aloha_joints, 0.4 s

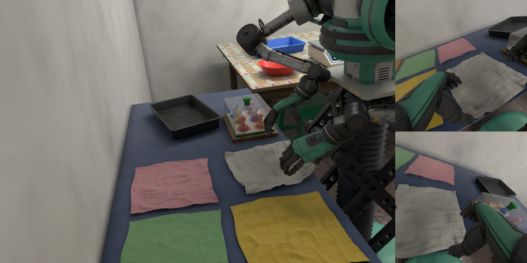R joints 67 22 -118 132 16 -106 148, 250 -11 70, 9 20 -98, 90 -44 0, 80, tips 15 -1 124, 21 94 125, 4 94 125, -12 94 122, -27 94 107. L joints -47 37 1 140 28 -42 29, 258 165 58, -3 -39 -92, -100 7 0, 80, tips 15 1 124, 21 -94 125, 4 -94 125, -13 -95 122, -27 -92 108. Torso joints 322. Base. Camera 588 973 608, -5 -90 -44, -99 11 -11
[-0.821, 0.644, 0.015, 2.441, 0.481, -0.732, 0.504, 0.83, 0.015, 0.001, 0.124, 0.021, -0.094, 0.125, 0.004, -0.094, 0.125, -0.013, -0.095, 0.122, -0.027, -0.092, 0.108, 1.174, 0.385, -2.066, 2.302, 0.285, -1.843, 2.590, 0.83, 0.015, -0.001, 0.124, 0.021, 0.094, 0.125, 0.004, 0.094, 0.125, -0.012, 0.094, 0.122, -0.027, 0.094, 0.107, 0.322, 0.000, 0.000, 0.000]

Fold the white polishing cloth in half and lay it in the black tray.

[-0.717, 0.631, -0.007, 2.480, 0.414, -0.876, 0.548, 0.83, 0.015, 0.001, 0.124, 0.021, -0.094, 0.125, 0.004, -0.094, 0.125, -0.013, -0.095, 0.122, -0.027, -0.096, 0.106, 1.294, 0.452, -2.058, 2.367, 0.333, -1.758, 2.457, 0.83, 0.015, 0.000, 0.124, 0.021, 0.094, 0.125, 0.004, 0.095, 0.125, -0.013, 0.094, 0.122, -0.028, 0.096, 0.107, 0.321, 0.000, 0.000, 0.000]
